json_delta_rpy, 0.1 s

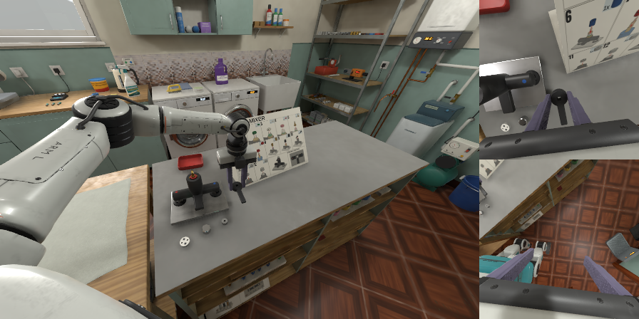R 290 -332 431, 0 0 -100, 0 -100 0, 128. L 550 208 88, -1 1 -100, 65 -76 -1, 40. Base. Head 22 38. Camera 150 33 558, 73 30 -62, 38 -93 0

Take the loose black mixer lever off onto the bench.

{"left": {"position": {"x": 2.5, "y": -6.5, "z": -17.1}, "grip": 0.25}}
